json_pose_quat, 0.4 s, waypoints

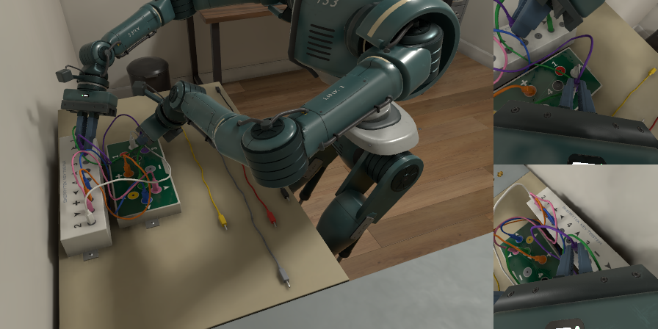R 630 -75 94, 35 61 -71, 86 -50 0, 10. L 496 -82 73, 45 -54 -71, -77 -64 0, 10. Base. Camera 540 736 634, -27 -72 -64, -94 35 -1
{"right": {"position": [0.630, -0.075, 0.094], "rotation": [0.193, -0.801, -0.460, -0.331], "gripper": 0.010}, "left": {"position": [0.496, -0.082, 0.073], "rotation": [0.160, 0.839, -0.392, 0.343], "gripper": 0.010}, "base": [0.000, 0.000, 0.000]}

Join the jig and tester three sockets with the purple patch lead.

{"right": {"rotation": [0.192, -0.802, -0.461, -0.329], "gripper": 0.000}, "left": {"position": [0.498, -0.079, 0.072], "gripper": 0.000}}
